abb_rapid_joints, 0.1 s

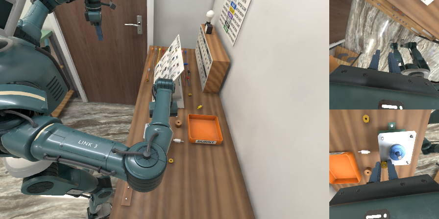R joints 85 46 -90 103 -94 87 168, 462 -198 120, 1 0 -100, -93 37 -1, 19. L joints 123 68 -95 116 -67 107 35, 360 299 324, 1 -1 -100, -27 -96 0, 23. Torso joints 439. Base. Camera 221 -582 687, 37 58 -72, 87 -48 7
T_ROB_R: MoveAbsJ [85.2,46.0,-90.4,102.5,-94.3,86.7,168.3], vmax, fine, tool0;
T_ROB_R: g_MoveTo 18.7;
T_ROB_L: MoveAbsJ [123.3,68.1,-95.5,115.9,-67.3,106.5,34.9], vmax, fine, tool0;
T_ROB_L: g_MoveTo 23.5;
Set_torso [439.1];
Set_base [0.0,0.0,0.0];

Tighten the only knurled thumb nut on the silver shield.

T_ROB_R: MoveAbsJ [85.3,46.0,-90.4,102.5,-94.3,86.7,166.5], vmax, fine, tool0;
T_ROB_R: g_MoveTo 33.7;
